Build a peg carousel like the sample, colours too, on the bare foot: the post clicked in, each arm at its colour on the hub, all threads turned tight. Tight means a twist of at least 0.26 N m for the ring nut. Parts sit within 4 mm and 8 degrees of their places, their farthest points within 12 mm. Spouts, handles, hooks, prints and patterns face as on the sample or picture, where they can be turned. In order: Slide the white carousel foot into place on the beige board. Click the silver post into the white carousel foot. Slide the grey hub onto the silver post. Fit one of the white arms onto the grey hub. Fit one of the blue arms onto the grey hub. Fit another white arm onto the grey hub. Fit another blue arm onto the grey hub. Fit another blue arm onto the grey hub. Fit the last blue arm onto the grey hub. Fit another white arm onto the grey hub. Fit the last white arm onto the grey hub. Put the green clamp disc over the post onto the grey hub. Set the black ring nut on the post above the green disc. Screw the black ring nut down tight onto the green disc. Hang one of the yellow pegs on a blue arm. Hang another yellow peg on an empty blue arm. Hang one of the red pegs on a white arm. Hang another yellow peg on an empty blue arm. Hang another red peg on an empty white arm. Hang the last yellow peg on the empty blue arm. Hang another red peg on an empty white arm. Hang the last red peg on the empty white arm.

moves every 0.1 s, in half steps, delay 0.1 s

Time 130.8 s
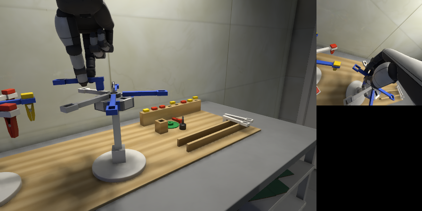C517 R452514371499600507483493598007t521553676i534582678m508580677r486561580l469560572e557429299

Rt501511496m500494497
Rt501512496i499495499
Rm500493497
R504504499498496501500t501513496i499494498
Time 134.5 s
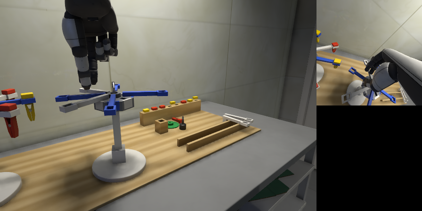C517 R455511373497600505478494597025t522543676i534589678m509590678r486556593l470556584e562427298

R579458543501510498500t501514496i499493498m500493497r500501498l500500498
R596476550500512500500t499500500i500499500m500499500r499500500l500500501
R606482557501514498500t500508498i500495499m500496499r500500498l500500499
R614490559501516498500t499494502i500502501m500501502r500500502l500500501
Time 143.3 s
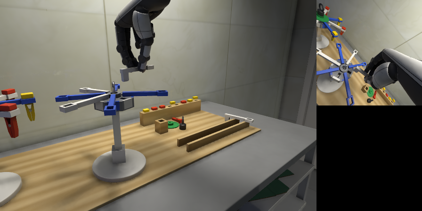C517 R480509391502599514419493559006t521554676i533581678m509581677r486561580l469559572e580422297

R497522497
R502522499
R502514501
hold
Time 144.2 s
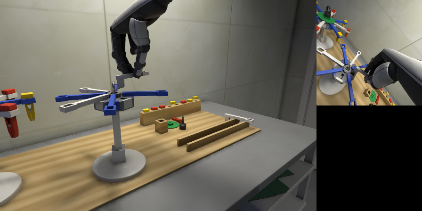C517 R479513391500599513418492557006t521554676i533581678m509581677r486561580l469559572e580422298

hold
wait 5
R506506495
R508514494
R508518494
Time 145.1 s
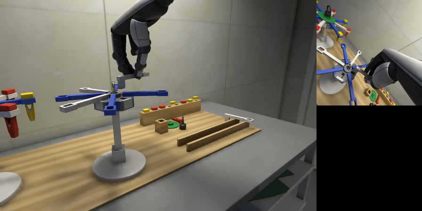C517 R480515390500599513418492557006t521554676i533581678m509581677r486561580l469559572e580422298

R507516498
R505516497
R502514499
R502508499
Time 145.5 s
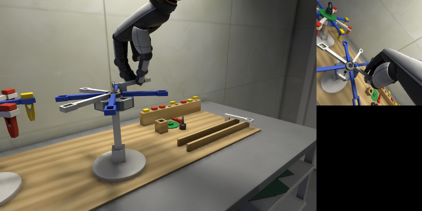C517 R480519390500599513418492557006t521554676i533581678m509581677r486561580l469559572e579422298

hold
hold
R502506499
R502518499
R502522499
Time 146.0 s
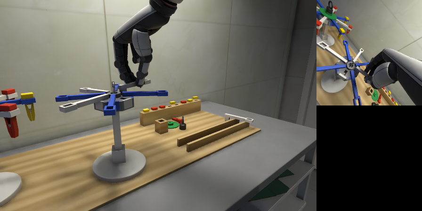C517 R480521390500599513418492557006t521554676i533581678m509581677r486561580l469559572e579422299

R502520499
hold
R502502499
hold
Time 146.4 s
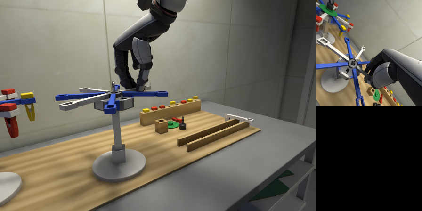C517 R480524390500599513418492557006t521554676i533581678m509581677r486561580l469559572e578423300

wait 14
Rt501514495i499492497m500493497
Rt500505498i500497499m500497499
Rt500499500i500501500m500501500
Rt500499500
Rt500499500i500502500m500502500
Rt500498500i500502500m500502500
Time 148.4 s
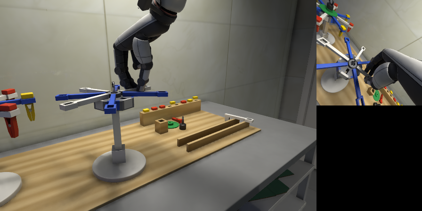C517 R480524390500599513418492557010t520551676i533583678m509583678r486561580l469559572e578423300

Rt500494500i500505500m500505500r500499501l500499501
Rt501492500i500507500m500507500r500499502l501498505
Rr500497509l500498504
Rr500498506l501498508
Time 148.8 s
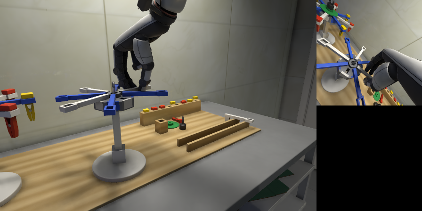C517 R480524390500599513418492557024t521544676i533589678m509589677r486559584l469557576e578423300

R504496499t500499501
R504478499r500500503l501500504
R504456501l501500503
R507438504500504500500r500500503
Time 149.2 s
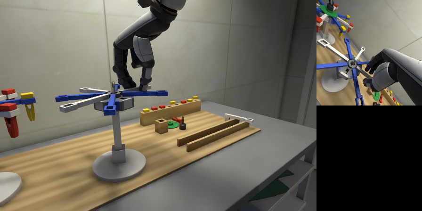C517 R481518390500599513419492558026t521543677i533590678m509590678r486558590l470556583e579422299

R517436507498508499500t500501500i500499501m500499501r500499504l500499502
R531456516498514501500t500503499i500501500m500499500l500500501
R543484523498522501500t501508498i500498499m500497499r500500499l500500499
R561512533498530501500t500501500i500499500m500499500r500500501l501500500
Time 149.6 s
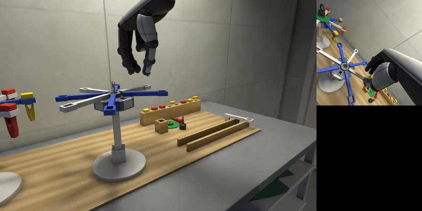C517 R486511393500599512425492566022t521546676i533590678m509589678r486557593l469556584e583421296

R577528542497538503500t500498501
R592538549497546503500
R601542553499550504500
R602542556499552504500
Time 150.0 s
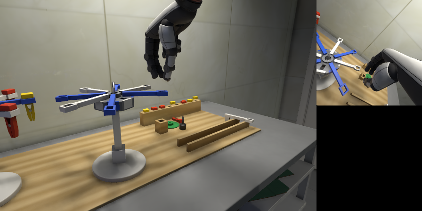C517 R504519403500600509451492587023t521545677i533589678m509589678r486557594l470555584e585421295

R604544557499552504500
R602546556499552502500
R603544554499552502500
R604544557501554502500
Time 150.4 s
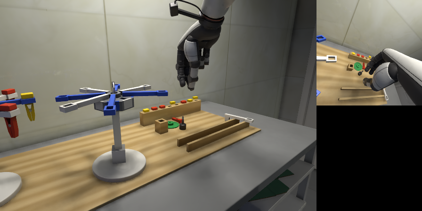C517 R526528416499600506488493599023t521545677i533589678m509589678r486557594l470555584e584422300

R605544555501554502500
R601544553503552503500
R604544557503554503500
R603544554503552503500
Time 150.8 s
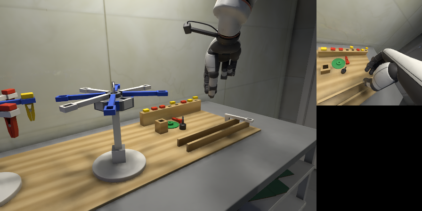C517 R549538428497600507528494596023t521545677i533589678m509589678r486557594l470555584e582424309

R601544553504552501500
R596542550504550501500
R585538544504544501500
R571530536504536499500
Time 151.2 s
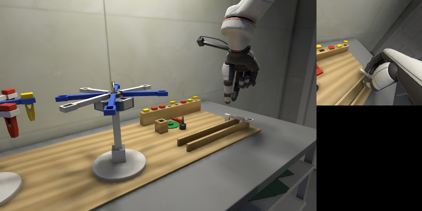C517 R569547439497599510560494580023t521545677i533589678m509589678r486557594l470555584e581429321

R555524527504528499500
R533524516502518499500
R517528507502510499500
R506528502
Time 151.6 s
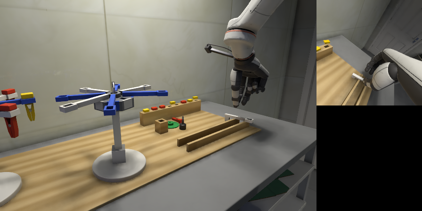C517 R577553444498599512571493570023t521545677i533589678m509589678r486557594l470555584e581432328

R502524499
R501514498
hold
hold
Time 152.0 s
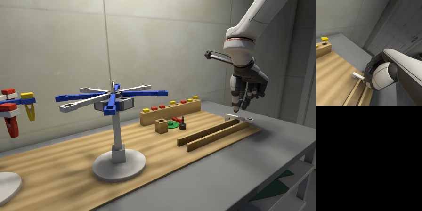C517 R577556444498599512571493570023t521545677i533589678m509589678r486557594l470555584e581434330

hold
hold
hold
R499498498
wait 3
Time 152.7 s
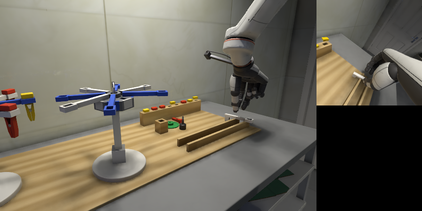C517 R577556444498599512571493570023t521545677i533589678m509589678r486557594l470555584e580434330

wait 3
R504516499
R506532500500498500500
R504538499
R502528499
